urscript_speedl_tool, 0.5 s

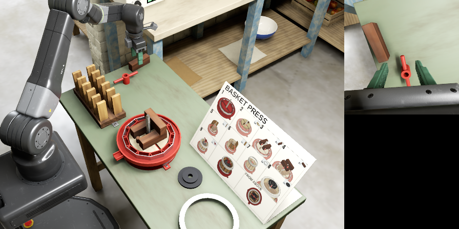R -144 1096 1309, 0 100 0, 48 0 -88, 56. Base. Camera 1210, 1 75 66, 100 -1 0

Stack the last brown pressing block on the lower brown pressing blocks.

speedl(in_tool([0.029, -0.109, 0.072, 0.00, 0.00, -0.38]), a=5)
rq_move(124)
set_base([0.000, 0.000, 0.000])
